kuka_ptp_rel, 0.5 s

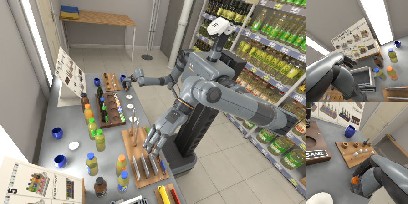R joints -8 21 -7 115 -15 -91 69, 458 -390 29, 0 0 -100, 49 -87 0, 17, tips 17 29 123, 25 63 125, 6 62 124, -13 40 63. L joints 66 99 -45 99 -99 79 -136, 558 377 378, 0 0 -100, -91 -42 0, 96, tips 17 13 122, 29 -106 123, 6 -107 125, -18 -107 121. Torso joints 686. Base. Camera 769 637 815, -39 -66 -64, -91 37 17

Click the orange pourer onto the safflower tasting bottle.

R: PTP_REL {A1 1.40, A2 0.03, A3 0.68, A4 2.13, A5 0.43, A6 -3.25, A7 -1.48}
R: GRIP(2.4)
R: SET_thumb({thumb_x 0.1, thumb_y 2.1, thumb_z -1.0})
R: SET_index({index_x 0.0, index_y -1.1, index_z 0.7})
R: SET_middle({middle_x 0.0, middle_y -1.5, middle_z -0.3})
R: SET_ring({ring_x -0.1, ring_y 1.0, ring_z -4.1})
